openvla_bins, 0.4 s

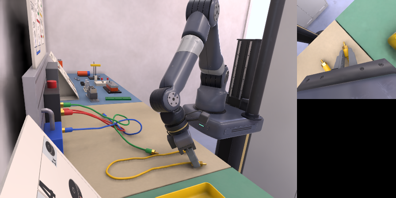R 146 196 603, 44 87 23, -3 28 -96, 14. Base. Camera 1209, 7 -96 -27

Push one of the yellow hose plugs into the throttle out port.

110 71 121 124 170 141 2 128 128 128
